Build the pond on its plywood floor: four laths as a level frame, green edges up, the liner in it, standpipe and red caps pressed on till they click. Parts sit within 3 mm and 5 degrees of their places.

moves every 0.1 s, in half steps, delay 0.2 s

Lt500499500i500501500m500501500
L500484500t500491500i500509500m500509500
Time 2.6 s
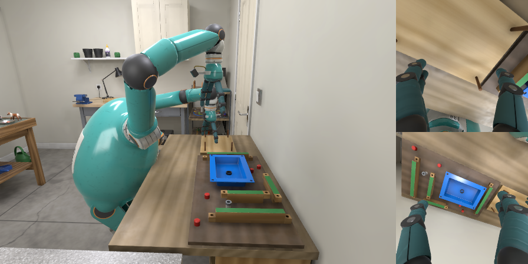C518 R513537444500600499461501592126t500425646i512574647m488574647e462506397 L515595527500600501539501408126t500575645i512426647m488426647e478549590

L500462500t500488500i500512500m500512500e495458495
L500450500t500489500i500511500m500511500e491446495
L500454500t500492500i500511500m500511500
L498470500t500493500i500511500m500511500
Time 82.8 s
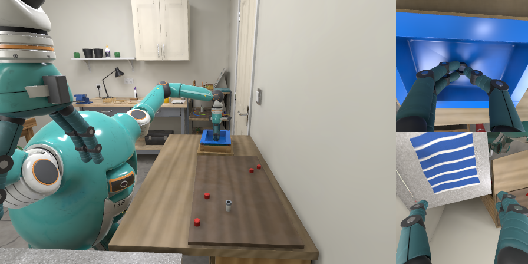C518 R451537315500600499524501597126t500425646i512574647m488574647e382505308 L524602537499600498489497401006t500512643i512488645m488488645e451535548

L500508500
L500508500
L500506500
hold
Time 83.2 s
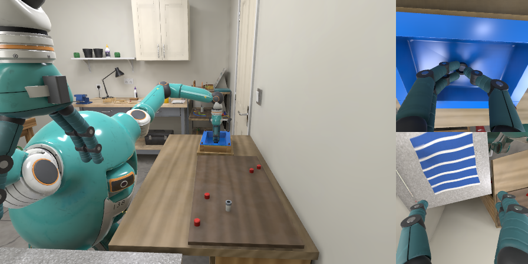C518 R451537315500600499524501597126t500425646i512574647m488574647e382505308 L524604537499600498489497401006t500512643i512488645m488488645e451535548

hold
L500500500
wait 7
Lt500485492
Lt500492496i500506497m500506497
Lt500505500i500495500m500495500
Lt500513502i500488501m500488501
Lt500515503i500487502m500487502
Lt500514503
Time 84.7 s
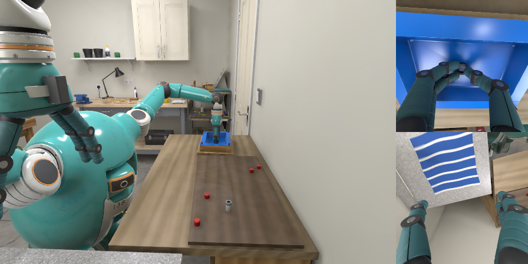C518 R451537315500600499524501597126t500425646i512574647m488574647e382505308 L524604537499600498489497401019t500518644i512482645m488482645e451535548

Lt500506501i500496501m500496501
Lt500501500
L500494500t500498500
L499476499
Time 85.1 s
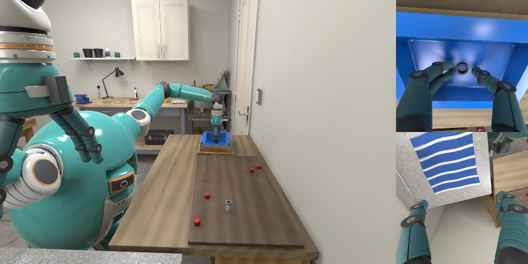C518 R451537315500600499524501597126t500425646i512574647m488574647e382505308 L524604537499600498489497401034t500527646i512476647m488476647e451535548

L500456492500498500500
L500442466
L501442436500496500500
L500458412500494500500
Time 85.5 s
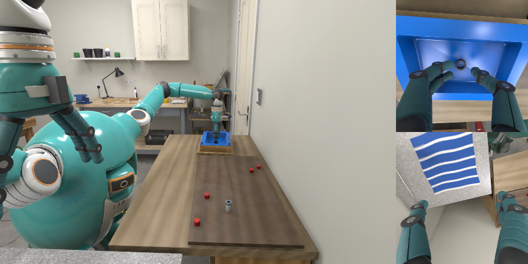C518 R451537315500600499524501597126t500425646i512574647m488574647e382505308 L524594532499600498490498401032t500525646i512476647m488476647e451534548

L500478401499494501500
L501490397499494501500
L502498395500492500500
L501500394500492500500
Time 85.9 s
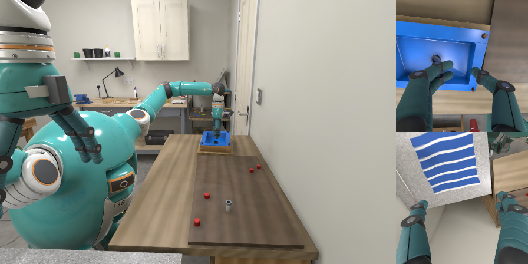C518 R451537315500600499524501597126t500425646i512574647m488574647e382505308 L524589511499600498495498400032t500525646i512476647m488476647e457535547

L500500395500494500500
L501500397500494500500
L502500395499492501500e575518464
L502500395499492501500e573510457
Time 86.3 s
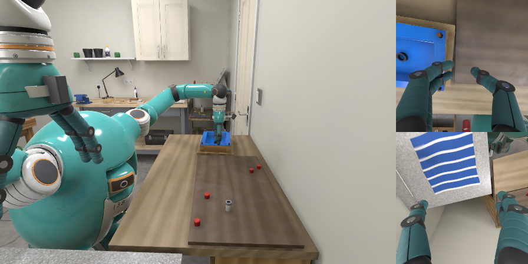C518 R451537315500600499524501597126t500425646i512574647m488574647e382505308 L524589491500600498499498400032t500525646i512476647m488476647e470540543

L501500394500494500500e575510450
L500502395500494500500
L501502397500492500500
L501500394500492500500
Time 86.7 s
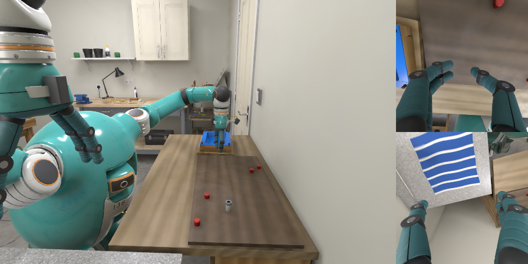C518 R451537315500600499524501597126t500425646i512574647m488574647e383505308 L524590465499600499505499400032t500525646i512476647m488476647e486542532

L501500394500494500500
L500500395500494500500
L501500397500492500500
L501500397500492500500e546500411
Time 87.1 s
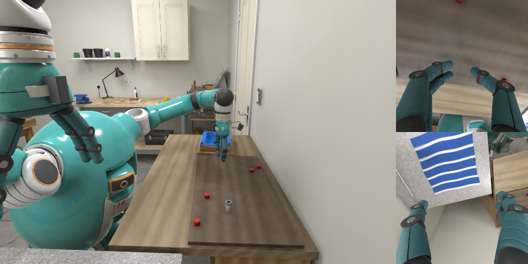C518 R451537315500600499524501597126t500425646i512574647m488574647e383505308 L524589445499600499510499400032t500525646i512476647m488476647e501545515

L500500395500494500500e538494411
L501500394500494500500
L502500395500494500500
L501502397499492499500
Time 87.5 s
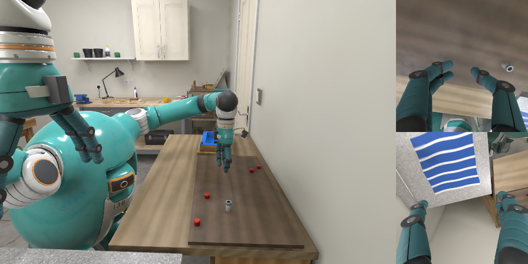C518 R451537315499600499524501597126t500425646i512574647m488574647e383505308 L524589422499600500515500401032t500525646i512476647m488476647e510544494

L500504398499492499500
L501510402500494500500
L500516415500496500500
L498522448
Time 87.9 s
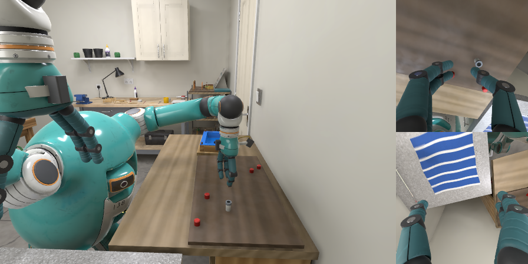C518 R451537315500600499524501597126t500425646i512574647m488574647e383505308 L524591398499600501521501402032t500525646i512476647m488476647e512545473

L500524477499498499500
L501516496
L501506499
hold
